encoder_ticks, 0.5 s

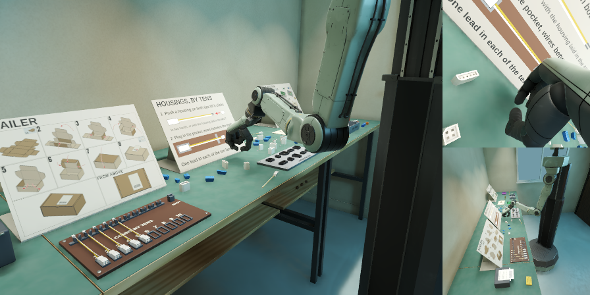R joints 75 7 101 11 -71 -37, 263 -512 827, -15 -15 -98, 74 -67 -1, 1, tips 23 42 128, 24 71 130, 8 52 89, -13 48 80. Torso joints 674. Base. Camera 427 632 1157, -7 -96 -26, -100 8 -2
2897,2128,3192,2171,1243,1629,1,23,42,128,24,71,130,8,52,89,-13,48,80,674,0,0,2048

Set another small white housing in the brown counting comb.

2970,2244,3026,2037,1329,1763,1,23,42,128,24,71,130,8,53,89,-13,48,80,674,0,0,2048
